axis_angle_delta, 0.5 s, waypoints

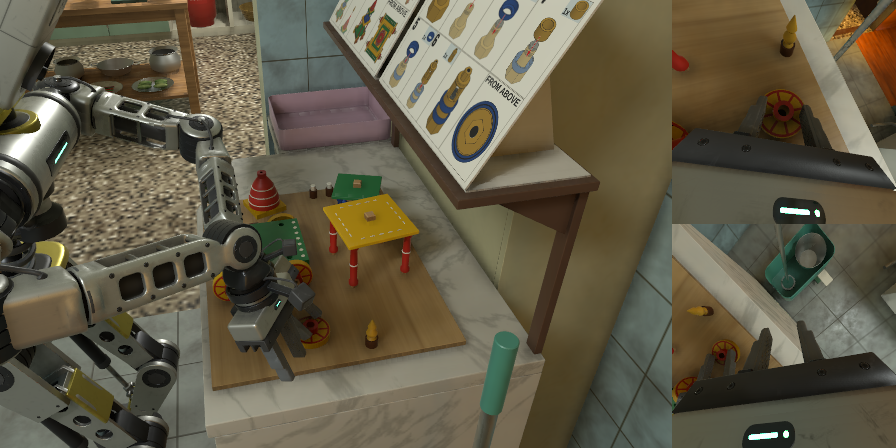R 486 -363 147, 31 -14 -94, -42 -91 0, 36. L 522 -184 43, 65 -29 -71, -41 -91 -1, 46. Base. Camera 490 -916 775, 9 81 -58, 99 -12 -1

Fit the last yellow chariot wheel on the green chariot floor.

left position: 0.0 0.0 0.0; gripper: 1.5
